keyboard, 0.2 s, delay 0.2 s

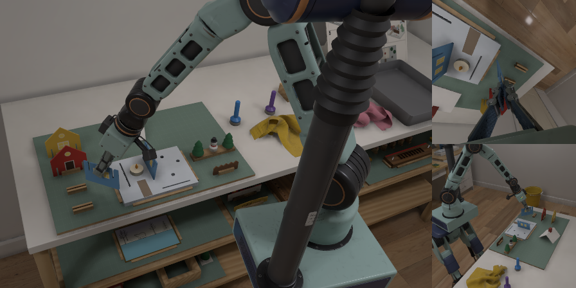R -225 781 766, -43 90 11, -30 -3 -95, 2. Base. Camera 884, 6 66 75, 100 -8 0

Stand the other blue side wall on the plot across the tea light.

> d8 w11 e8 x2
